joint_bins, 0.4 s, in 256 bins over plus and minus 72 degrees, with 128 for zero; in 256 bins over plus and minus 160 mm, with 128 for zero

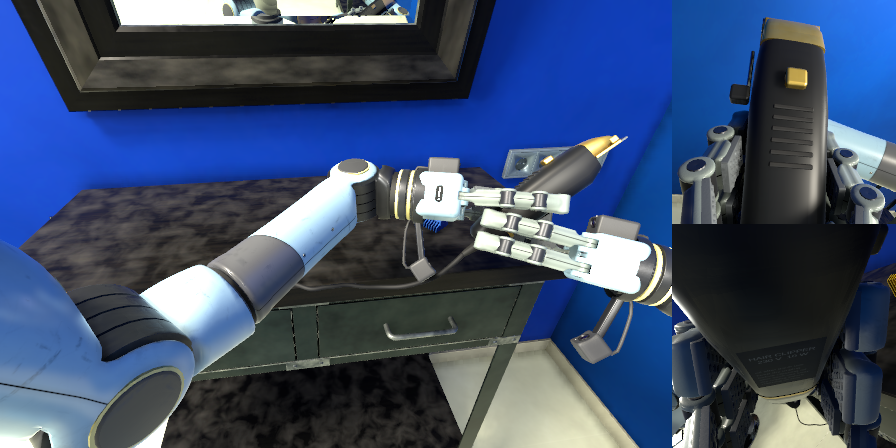R joints 45 -12 28 84 -93 -72, 516 116 139, -23 97 6, 79 22 -57, 37. L joints 19 5 78 97 -72 -50, 555 62 173, 33 -94 7, -79 -23 57, 43. Torso joints 523. Camera 143 54 362, 67 51 -54, 60 -80 0

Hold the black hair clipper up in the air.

128 128 128 128 128 128 1 128 128 128 128 128 128 85 128
